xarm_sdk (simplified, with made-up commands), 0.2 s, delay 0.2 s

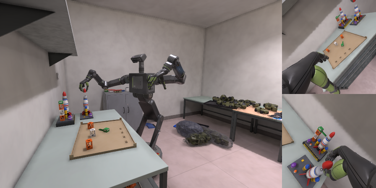R 548 -375 287, 1 0 -100, 99 -13 1, 22, tips 14 27 124, 24 64 126, 6 64 125, -10 43 56, -22 42 51. L 442 501 364, 1 -1 -100, -76 65 -1, 96, tips 15 12 123, 21 -106 124, 4 -106 125, -13 -107 122, -28 -104 102. Base. Camera 1213 1003 459, -75 -64 -15, -65 76 0
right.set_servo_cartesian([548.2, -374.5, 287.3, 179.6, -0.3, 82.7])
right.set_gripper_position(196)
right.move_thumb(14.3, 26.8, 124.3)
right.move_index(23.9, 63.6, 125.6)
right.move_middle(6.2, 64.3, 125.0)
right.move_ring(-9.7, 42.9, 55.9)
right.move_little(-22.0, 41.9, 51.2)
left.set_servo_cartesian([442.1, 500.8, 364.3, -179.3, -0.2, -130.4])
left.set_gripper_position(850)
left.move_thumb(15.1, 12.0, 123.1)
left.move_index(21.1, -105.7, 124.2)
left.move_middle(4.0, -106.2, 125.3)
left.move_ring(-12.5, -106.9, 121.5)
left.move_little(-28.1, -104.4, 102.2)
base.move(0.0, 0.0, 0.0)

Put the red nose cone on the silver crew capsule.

right.set_servo_cartesian([543.0, -379.9, 282.8, 178.8, -0.5, 82.6])
right.set_gripper_position(64)
right.move_thumb(16.5, 47.8, 118.3)
right.move_index(22.6, 51.9, 121.8)
right.move_middle(5.9, 55.7, 121.7)
right.move_ring(-9.8, 43.1, 55.7)
right.move_little(-21.7, 41.9, 51.2)
left.set_servo_cartesian([441.8, 500.4, 364.6, -179.3, -0.2, -130.4])
base.move(0.0, 0.1, 0.0)
